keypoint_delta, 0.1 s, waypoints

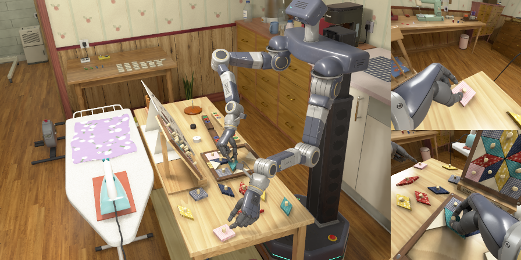R 104 947 1491, 31 87 -39, -86 7 -51, 3, tips 15 33 124, 16 56 125, 7 45 63, -10 42 56, -22 42 51. L 66 955 1073, -66 75 -4, -7 -1 100, 13, tips 15 -27 124, 15 -67 126, 6 -43 74, -10 -40 66, -21 -39 60. Base. Camera 1010, -3 47 88, 100 7 0

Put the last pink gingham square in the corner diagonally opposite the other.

R497507499499501500507500504t501513496i502486495m500500500r500499501l500500500 L484517499501499495500499504t500500500i500500500m500499500r500500500l499499499 B500500500
